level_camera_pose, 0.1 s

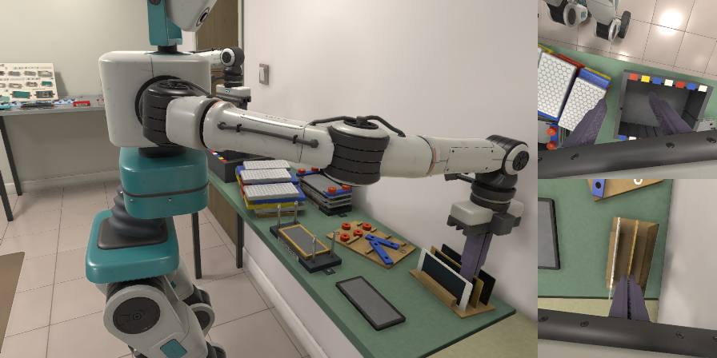R 413 441 594, 0 100 0, 95 0 32, 2. L -116 323 1229, 0 100 0, -72 0 69, 79. Base. Camera 500, 1 37 93, 100 -2 0
R603610398500600500595500532002 L471581557500600500428500569079 B500500500

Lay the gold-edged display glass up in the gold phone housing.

R601610397500600500595500532000
